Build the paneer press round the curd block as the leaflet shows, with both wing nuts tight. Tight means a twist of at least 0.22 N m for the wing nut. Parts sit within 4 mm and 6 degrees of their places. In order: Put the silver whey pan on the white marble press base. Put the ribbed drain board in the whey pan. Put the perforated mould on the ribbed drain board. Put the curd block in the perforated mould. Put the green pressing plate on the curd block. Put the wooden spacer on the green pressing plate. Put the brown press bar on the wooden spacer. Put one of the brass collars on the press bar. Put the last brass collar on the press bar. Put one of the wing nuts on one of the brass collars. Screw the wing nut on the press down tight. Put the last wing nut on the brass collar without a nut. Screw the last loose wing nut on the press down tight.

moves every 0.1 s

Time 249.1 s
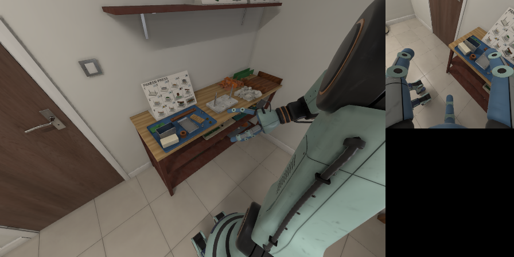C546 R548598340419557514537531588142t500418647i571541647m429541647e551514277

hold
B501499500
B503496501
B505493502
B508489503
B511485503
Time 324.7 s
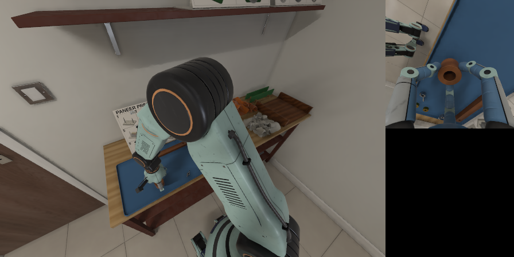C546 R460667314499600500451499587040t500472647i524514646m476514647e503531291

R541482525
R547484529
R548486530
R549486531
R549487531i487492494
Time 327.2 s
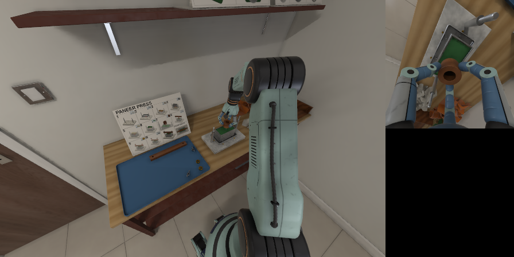C546 R558642398500600501451499587040t500472647i524514646m476513647e549538321

hold
hold
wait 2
R500502500499500499500t500511495i487492495m514493494
R500504501498499499500
R500506501498499499500
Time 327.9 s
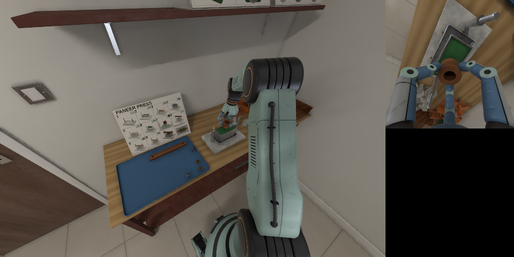C546 R558643398500600500451501587040t500472646i525514646m476514647e549539322

R500506500
R500506500
R500505500
R500506500
R500506500
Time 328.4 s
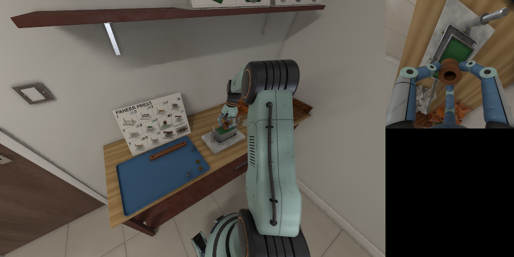C546 R558646398501600499451502587040t500472646i525514646m476514647e548541324

R500505500
R500505500
R500505500
R500505500
R500505500
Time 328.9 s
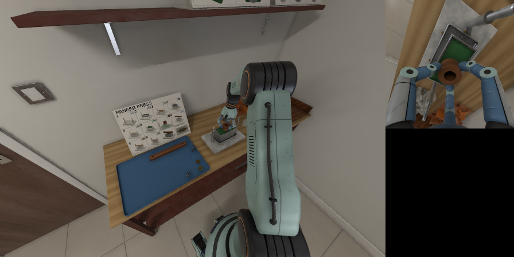C546 R558649398501600499451502587040t500472646i525514646m476514647e549542325

R500505500
R500504500
hold
hold
Rt500509497i489494496m511494496
Rt500503499i496498499m504498499
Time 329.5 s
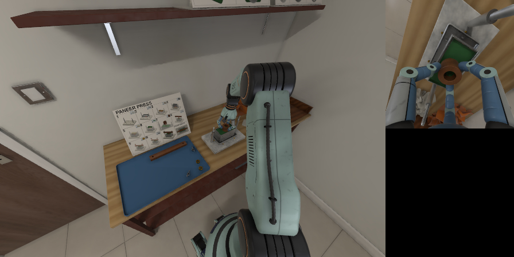C546 R558651398501600499451501587040t500472646i525514646m476514646e549542325

Rt500499500i501500500m499500500
Rt500497500i503501500m498501500
Rt500496500i504502500m496502500
hold
Ri502502500m497502500
